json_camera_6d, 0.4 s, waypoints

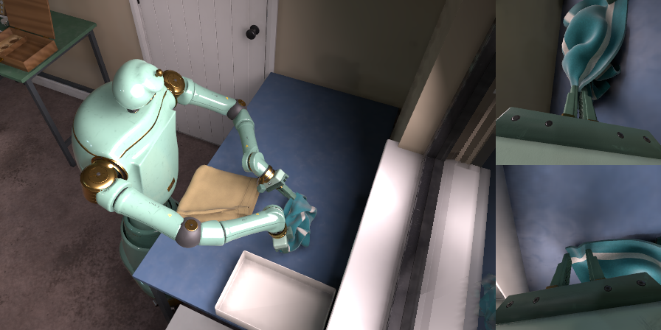R 138 304 1459, 26 60 75, -5 -77 63, 28. L 172 124 1536, 73 65 21, -52 33 79, 6. Base. Camera 1338, 0 -63 -77
{"right": {"position": [0.138, 0.304, 1.459], "rotation": [-0.964, 0.200, 0.174, -0.046, -0.772, 0.633], "gripper": 0.028}, "left": {"position": [0.172, 0.124, 1.536], "rotation": [-0.449, 0.684, -0.575, -0.516, 0.327, 0.792], "gripper": 0.006}, "base": [0.000, 0.000, 0.000]}

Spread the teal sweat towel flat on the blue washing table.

{"right": {"position": [0.138, 0.305, 1.463], "rotation": [-0.964, 0.200, 0.174, -0.046, -0.772, 0.634], "gripper": 0.022}, "left": {"position": [0.173, 0.125, 1.536], "rotation": [-0.448, 0.683, -0.576, -0.518, 0.327, 0.790], "gripper": 0.004}, "base": [0.000, 0.000, 0.000]}
